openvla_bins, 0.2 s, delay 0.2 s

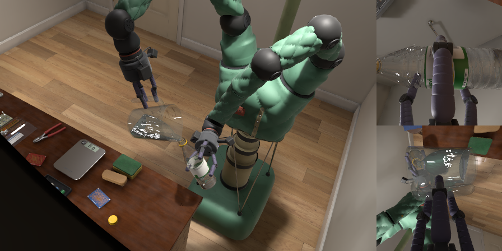R -122 -78 982, 24 76 60, -97 25 6, 32. L 38 141 1079, -27 62 -73, -1 76 65, 82. Camera 1034, 8 -69 -72

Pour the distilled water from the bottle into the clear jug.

129 128 127 128 128 128 0 128 128 128 128 128 128 183
